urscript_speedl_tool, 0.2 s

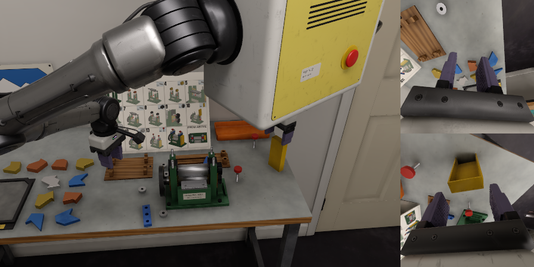R 262 680 961, 0 100 0, 57 0 -82, 70. L -265 641 788, 0 100 0, -43 0 -90, 35. Base. Camera 830, 0 57 82, 100 1 0

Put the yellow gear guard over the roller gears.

speedl(in_tool([0.003, -0.002, 0.091, 0.00, 0.02, -0.02]), a=5) # right
rq_move(66) # right
speedl(in_tool([0.000, 0.000, 0.000, 0.00, 0.00, 0.00]), a=5) # left
rq_move(161) # left
set_base([0.000, 0.000, 0.00])
